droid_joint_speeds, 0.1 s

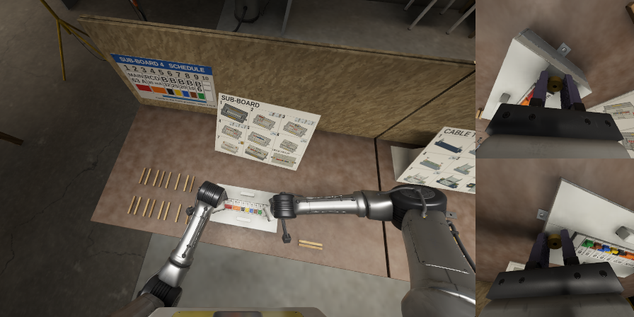R joints 48 38 -107 112 40 -68 -112, 289 -152 92, 0 0 -100, -36 93 0, 23. L joints -5 0 -24 102 -1 -97 132, 331 85 88, 0 -1 -100, 95 31 0, 25. Torso joints 648. Base. Head 0 69. Camera 216 0 891, 36 0 -93, 0 -100 0

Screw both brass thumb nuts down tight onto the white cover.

[-0.42, 0.06, 0.54, 0.01, -0.10, -0.29, 1.75, 0.84, 0.29, 0.48, -0.56, 0.00, 0.51, 0.03, -1.42, 0.82, -0.004, 0.000, 0.000, 0.00, 0.00, 0.00]
